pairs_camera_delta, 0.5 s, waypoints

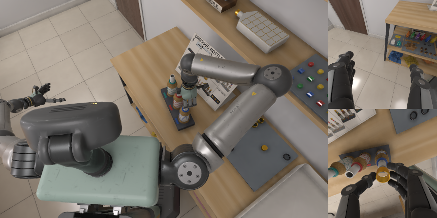R 118 -41 1002, 4 45 89, 25 86 -45, 28, tips 0 -22 144, 23 19 146, 0 23 147, -23 19 146. L -700 -100 1247, 50 -36 78, 78 58 -23, 126, tips 0 76 145, 23 -74 146, 0 -73 147, -23 -74 147. Base. Camera 1155, -3 -43 -90

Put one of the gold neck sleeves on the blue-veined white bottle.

R: position x=+2 y=+16 z=+32 rotation rx=-0.3 ry=+0.2 rz=-0.1 grip=-14 thumb thumb_x=+0 thumb_y=+4 thumb_z=-1 index index_x=+0 index_y=+1 index_z=+0 middle middle_x=+0 middle_y=-7 middle_z=-2 ring ring_x=+0 ring_y=+0 ring_z=+0 | L: position x=+0 y=+0 z=+0 rotation rx=+0.1 ry=+0.0 rz=+0.0 thumb thumb_x=+0 thumb_y=+0 thumb_z=+0 index index_x=+0 index_y=+0 index_z=+0 middle middle_x=+0 middle_y=+0 middle_z=+0 ring ring_x=+0 ring_y=+0 ring_z=+0 | base forward=+0 left=+0 turn_left=+0.0
